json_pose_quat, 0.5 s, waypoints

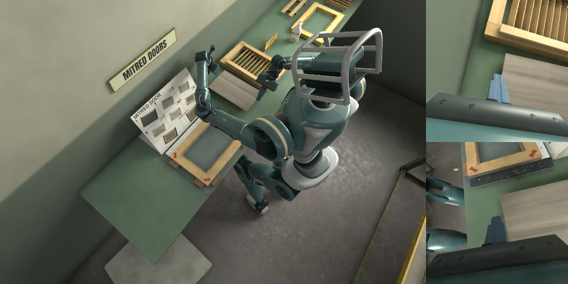R 325 -41 72, -16 59 -79, 97 26 0, 0. L 618 36 73, 12 -48 -87, -97 -25 0, 0. Base. Camera -147 640 1131, 35 -27 -90, -60 -80 1
{"right": {"position": [0.325, -0.041, 0.072], "rotation": [0.257, -0.575, -0.751, -0.199], "gripper": 0.000}, "left": {"position": [0.618, 0.036, 0.073], "rotation": [0.159, 0.765, -0.590, 0.203], "gripper": 0.000}, "base": [0.000, 0.000, 0.000]}

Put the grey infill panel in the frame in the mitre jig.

{"right": {"position": [0.325, -0.041, 0.067]}, "left": {"position": [0.620, 0.035, 0.067], "rotation": [0.158, 0.766, -0.588, 0.206]}}
